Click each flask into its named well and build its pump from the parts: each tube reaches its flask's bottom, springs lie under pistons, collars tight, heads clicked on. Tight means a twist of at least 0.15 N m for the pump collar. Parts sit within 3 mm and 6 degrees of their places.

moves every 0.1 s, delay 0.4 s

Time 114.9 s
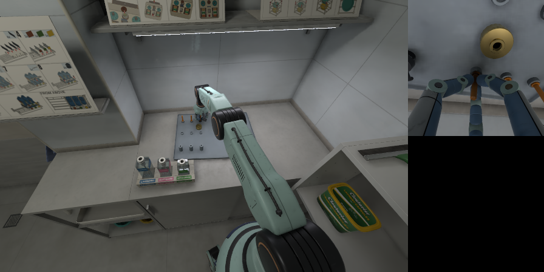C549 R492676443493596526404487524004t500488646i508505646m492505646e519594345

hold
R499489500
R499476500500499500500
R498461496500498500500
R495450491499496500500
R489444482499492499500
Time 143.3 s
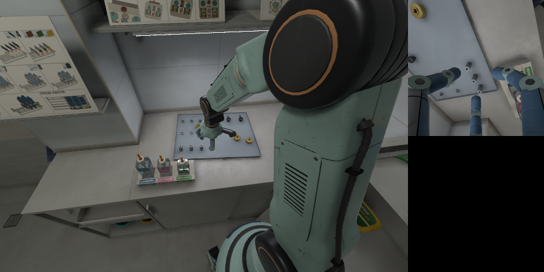C549 R513640367497598518411506455055t500465647i531518647m469518647e531516294

R552523530494535502500
R550524529495534501500
R550527529495534500500
R549529529495533500500
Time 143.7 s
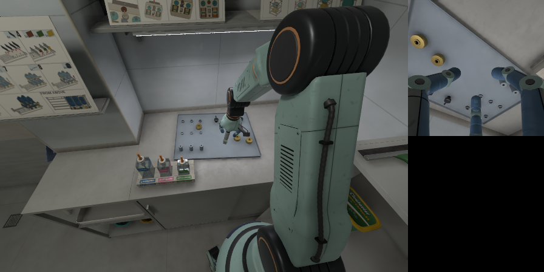C549 R537649380498600509400498506055t500465647i531518647m469518647e538525310

R543530525496525499500
R535530520498517499500
R522525513500509499500
R511519507
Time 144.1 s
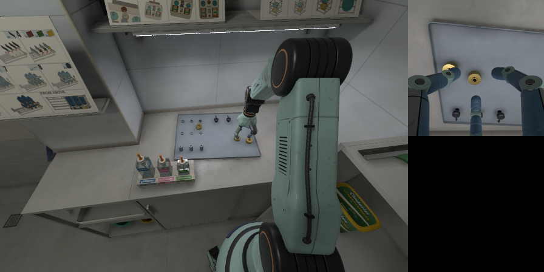C549 R559661392499600501416499554055t500465647i531518647m469518647e548539325

R504510502
R501503501500500500500
hold
hold
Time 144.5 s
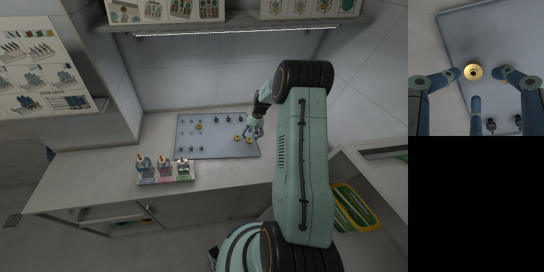C549 R567670397500600500423500563055t500465647i531518647m469518647e554550333

R499510499501500499500
R500520498
R500522499
R500518499
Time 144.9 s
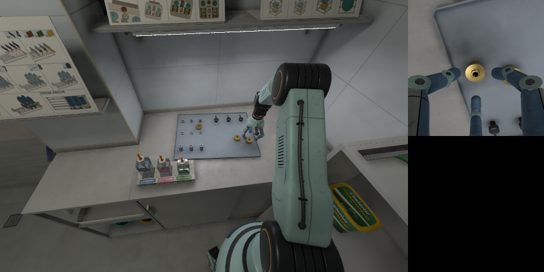C549 R568671398500600500423500563055t500465647i531518647m469518647e555551334

R500510500
hold
hold
Rt500505500i496497500m505497500
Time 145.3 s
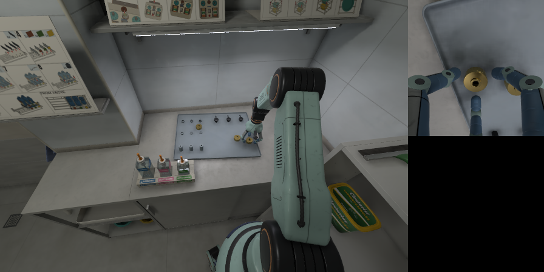C549 R567679397500600500423500563055t500465647i531518647m469518647e555555336

hold
Rt500505500i496497500
Rt500505500i495498500m505497500
Rt500505500i495498500
Rt500505500i495498500m505497500
